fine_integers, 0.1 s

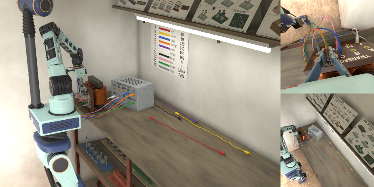R 298 462 130, 8 0 -100, -1 100 -1, 12. Base. Camera -510 -1988 966, 43 84 -31, 89 -46 -1
29758,46192,12967,-115,30628,-79,1225,0,0,0

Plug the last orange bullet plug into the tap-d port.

30195,46190,12962,-108,30565,-62,0,9,1,-3
